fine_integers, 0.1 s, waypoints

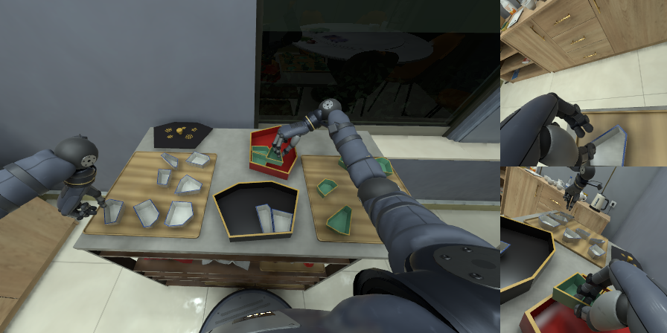R 564 -265 884, -13 31 -94, 24 93 27, 0, tips 14 41 124, 23 54 125, 6 54 125, -10 43 56, -22 42 51. L 510 359 871, 3 -13 -99, 26 -96 14, 13, tips 15 -33 124, 24 -61 125, 6 -62 125, -10 -40 66, -21 -39 59. Base. Head -16 49. Camera 125 -21 1371, 63 -18 -75, -27 -96 0
56400,-26528,88434,-3331,-29273,-4396,0,1410,4105,12409,2330,5433,12492,633,5406,12531,-996,4302,5611,-2206,4166,5063,51003,35942,87133,29776,3938,229,1348,1498,-3283,12400,2359,-6103,12531,649,-6160,12525,-959,-4002,6623,-2136,-3900,5909,0,0,0,-2714,8537

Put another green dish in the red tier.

56272,-26992,86427,-3241,-29295,-4394,0,1448,5528,11849,2198,4840,12313,606,4626,12143,-1006,4323,5607,-2176,4166,5054,51010,35959,85613,29789,3815,193,1352,1500,-3331,12406,2357,-6108,12530,647,-6166,12523,-960,-4018,6534,-2116,-3903,5920,-4,-6,8,-2667,8525
